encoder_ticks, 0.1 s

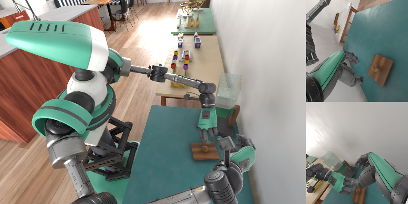R joints 74 49 -43 79 -69 59 -153, 641 -168 1046, -14 87 -47, 99 15 -1, 46, tips 15 16 125, 21 77 125, 4 77 125, -12 78 122, -28 80 109. L joints 80 16 -59 70 88 -70 -74, 610 -49 886, 36 -13 -92, 33 94 -1, 47, tips 15 -16 124, 23 -78 125, 6 -78 125, -10 -40 66, -21 -39 60. Torso joints 185. Base. Camera 466 -488 1512, -17 71 -69, 98 16 -8
2894,2607,1560,2941,1265,2714,308,46,15,16,125,21,77,125,4,77,125,-12,78,122,-28,80,109,2953,2234,1375,2850,3044,1254,1208,47,15,-16,124,23,-78,125,6,-78,125,-10,-40,66,-21,-39,60,185,0,0,2048

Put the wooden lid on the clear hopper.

2895,2608,1560,2942,1265,2714,308,46,15,16,124,21,77,125,4,76,125,-12,78,122,-28,80,109,2919,2238,1346,2835,3046,1302,1166,48,15,-15,125,23,-77,126,6,-78,125,-11,-40,66,-21,-39,60,185,0,0,2048
